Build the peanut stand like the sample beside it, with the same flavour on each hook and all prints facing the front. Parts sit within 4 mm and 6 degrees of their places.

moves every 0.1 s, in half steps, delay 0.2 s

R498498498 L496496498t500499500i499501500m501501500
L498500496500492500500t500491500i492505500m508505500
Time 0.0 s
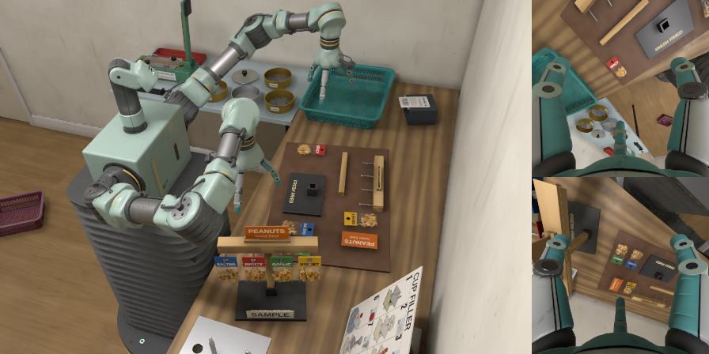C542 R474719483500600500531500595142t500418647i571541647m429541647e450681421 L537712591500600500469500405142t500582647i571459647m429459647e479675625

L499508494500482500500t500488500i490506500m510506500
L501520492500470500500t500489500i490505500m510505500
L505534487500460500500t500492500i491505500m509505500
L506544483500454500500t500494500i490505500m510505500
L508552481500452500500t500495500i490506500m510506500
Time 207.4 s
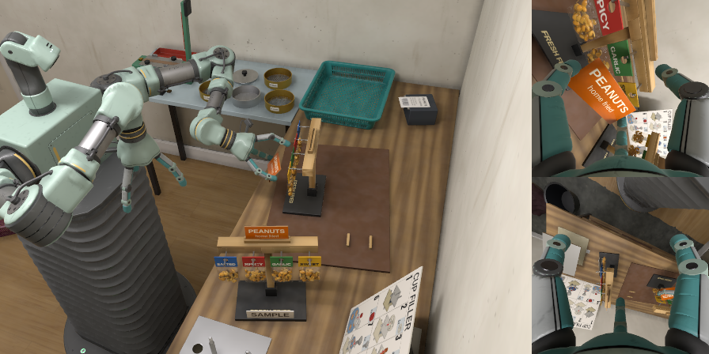C542 R417691459500600500543500590142t500418647i571541647m429541647e384653400 L493739533587549495549414515117t500563649i562468648m440469648e448691603

L508506503521524488500
L508502501513516491500
L504500500508510495500
hold
hold
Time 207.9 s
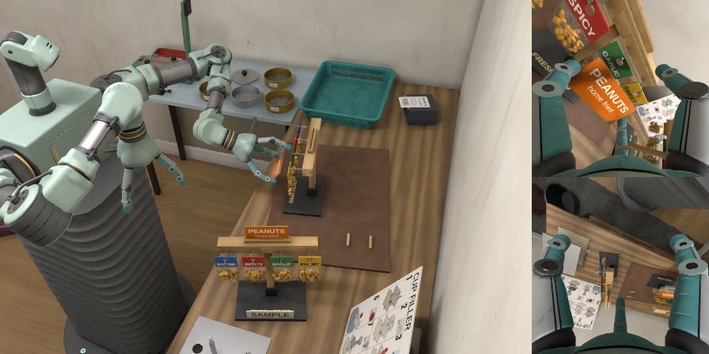C542 R417691459500600500543500590142t500418647i571541647m429541647e384653400 L495741534589543485542410493117t500563649i562468648m440469648e444692609

hold
hold
L516498494502500496500
L533500489501502494500e512496483
L539500488
L533498491
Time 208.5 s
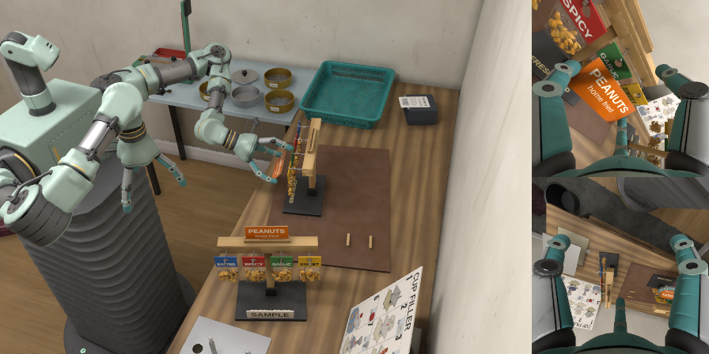C542 R417691459500600500543500590142t500418647i571541647m429541647e384653400 L496741534590542484541409491117t500563649i562468648m440469648e444692609

L525496493
L519496494
L520494496
L518494496
L516494496
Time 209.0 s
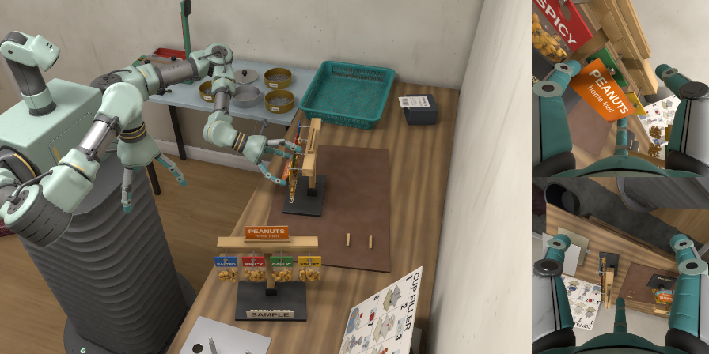C542 R417691459500600500543500590142t500418647i571541647m429541647e384653400 L503742533590541484540409491117t500563649i562468648m440469648e446691607

L512496495
hold
hold
L488498501
L474498505
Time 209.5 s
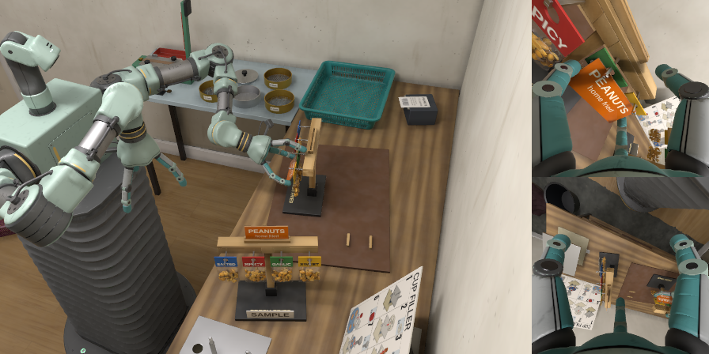C542 R417691459500600500543500590142t500418647i571541647m429541647e384653400 L506741532590540484539409491117t500563649i562468648m440469648e446690606

L459498508
L449498511
L449498527
L459498550
L476498579
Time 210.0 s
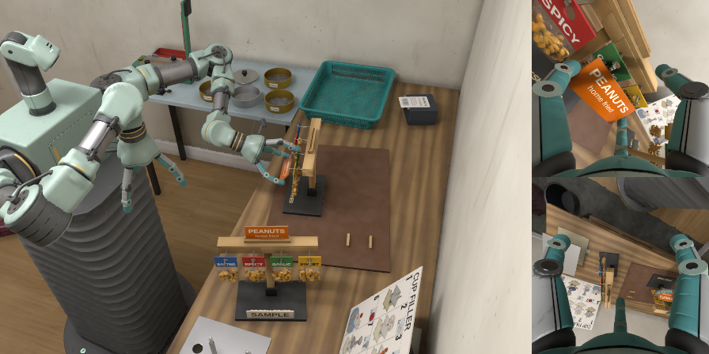C542 R417691459500600500543500590142t500418647i571541647m429541647e384653400 L501741533590540484539409491117t500563649i562468648m440469648e445691608

L492498601
L506496616
L514496621
L520496615
L524496600
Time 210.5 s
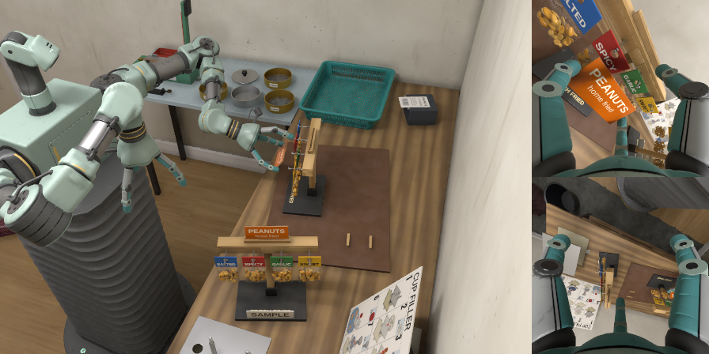C542 R417691459500600500543500590142t500418647i571541647m429541647e384653400 L498742551590540484539409491117t500563649i562468648m440469648e433691622

L527494572
L527494546
L526494521
L525494508
L524494498
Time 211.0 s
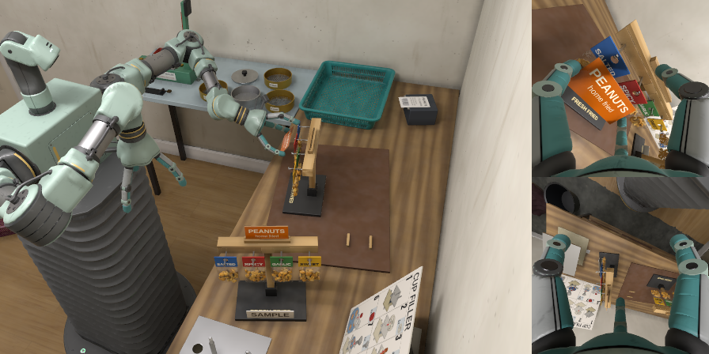C542 R417691459500600500543500590142t500418647i571541647m429541647e384653400 L503742568590540484539409491117t500563649i562468648m440469648e418690634

L522496496
L521496494
L521496494
L519496494
L518496496
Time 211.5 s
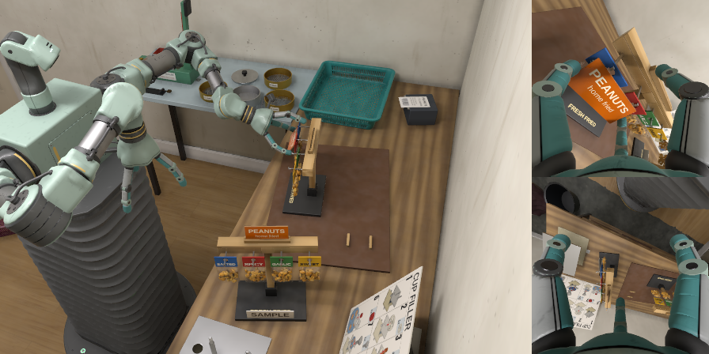C542 R417691459500600500543500590142t500418647i571541647m429541647e384653400 L508741568590541484540409491117t500563649i562468648m440469648e420690633

L514496497
L512496497
L508494497
L502496498
L488496499
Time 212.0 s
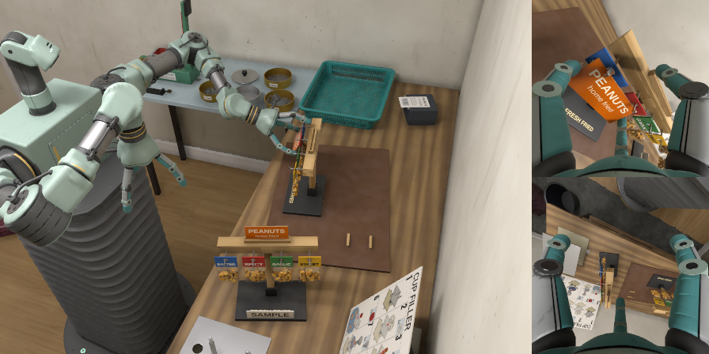C542 R417691459500600500543500590142t500418647i571541647m429541647e384653400 L512741567590541484540409491117t500563649i562468648m440469648e422690631

L474496503
L460498506
L452498507
L460498506
L474496505
